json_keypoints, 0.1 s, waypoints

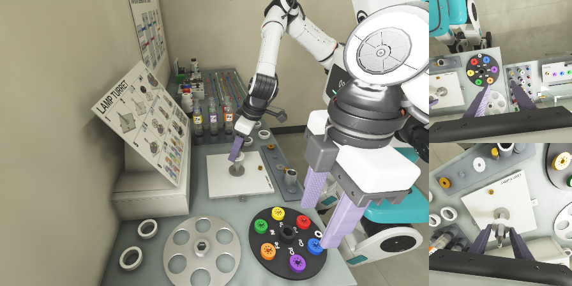R 442 7 98, 27 -11 -96, 37 93 0, 51. L 314 368 247, 0 0 -100, -15 99 0, 60. Base. Camera 452 576 547, 9 -81 -58, -100 -7 -5
{"right": {"points": [410.5, 20.0, 212.6, 429.4, -26.3, 97.9, 455.5, 39.8, 97.6]}, "left": {"points": [313.0, 368.3, 366.9, 307.7, 407.5, 246.9, 319.4, 328.7, 247.0]}, "base": [0.0, 0.0, 0.000]}

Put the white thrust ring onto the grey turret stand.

{"right": {"points": [411.6, 19.7, 173.9, 431.1, -21.5, 58.8, 453.7, 35.7, 58.5]}, "left": {"points": [312.9, 368.5, 367.1, 307.8, 407.6, 247.0, 319.1, 328.7, 247.3]}, "base": [-0.2, 0.0, 0.000]}
